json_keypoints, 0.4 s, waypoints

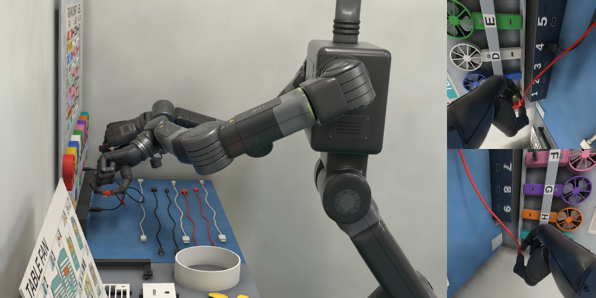R 639 -331 103, 45 -62 -64, 81 59 0, 2, tips 18 34 106, 18 57 107, 7 45 62, -10 43 55, -22 42 50. L 558 100 102, 4 76 -64, -100 5 0, 5, tips 17 -33 106, 19 -61 107, 6 -45 62, -10 -43 55, -23 -42 51. Base. Camera 238 1630 601, 2 -97 -23, -100 -4 6
{"right": {"points": [585.3, -256.8, 180.4, 630.5, -337.6, 103.2, 648.3, -324.6, 103.2], "thumb": [18.1, 34.0, 106.1], "index": [18.5, 57.2, 107.4], "middle": [6.6, 44.7, 61.9], "ring": [-10.1, 43.2, 55.1], "little": [-21.8, 42.2, 50.2]}, "left": {"points": [553.3, 8.6, 178.7, 545.6, 101.1, 101.6, 570.5, 99.7, 101.5], "thumb": [16.9, -33.4, 105.8], "index": [18.9, -61.1, 107.3], "middle": [6.3, -45.5, 62.3], "ring": [-10.2, -43.2, 55.2], "little": [-22.6, -42.3, 50.9]}, "base": [0.0, 0.0, 0.000]}

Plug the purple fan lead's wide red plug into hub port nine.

{"right": {"points": [554.6, -239.5, 186.8, 623.6, -300.8, 109.5, 635.2, -284.5, 109.5], "thumb": [19.0, 51.2, 96.0], "index": [21.7, 40.4, 95.6], "middle": [6.6, 44.7, 62.9], "ring": [-10.1, 43.2, 56.1], "little": [-21.4, 42.2, 50.3]}, "left": {"points": [524.1, -16.8, 182.8, 538.7, 74.7, 105.9, 558.0, 69.3, 105.8], "thumb": [18.9, -43.3, 100.8], "index": [19.9, -52.1, 103.3], "middle": [6.3, -45.5, 62.4], "ring": [-10.4, -42.8, 55.2], "little": [-22.2, -42.2, 51.1]}}
